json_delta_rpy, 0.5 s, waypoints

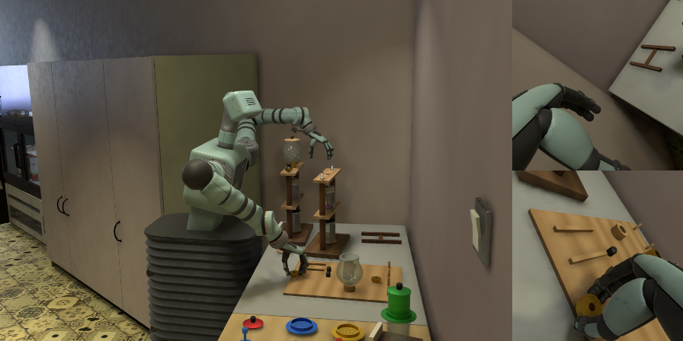R 390 -338 23, 0 0 -100, 92 38 0, 26, tips 13 19 105, 18 57 106, 3 57 105. L 412 358 284, 0 0 -100, -97 23 0, 69, tips 13 1 104, 18 -80 105, 3 -79 105. Base. Camera 626 -1990 697, -21 96 -20, 98 20 -3

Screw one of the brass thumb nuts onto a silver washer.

{"right": {"position": {"x": 0.0, "y": -0.1, "z": -0.1}, "grip": 0.10, "thumb": {"thumb_x": 0.9, "thumb_y": 11.8, "thumb_z": -2.9}, "index": {"index_x": 0.1, "index_y": -8.5, "index_z": -2.0}, "middle": {"middle_x": -0.1, "middle_y": -3.2, "middle_z": -0.8}}, "left": {"position": {"x": -0.2, "y": 0.1, "z": 0.1}, "thumb": {"thumb_x": 0.1, "thumb_y": -0.3, "thumb_z": 0.0}, "index": {"index_x": 0.0, "index_y": -0.1, "index_z": 0.0}}, "base": {"forward": 0.0, "left": 0.4, "turn_left": 0.0}}
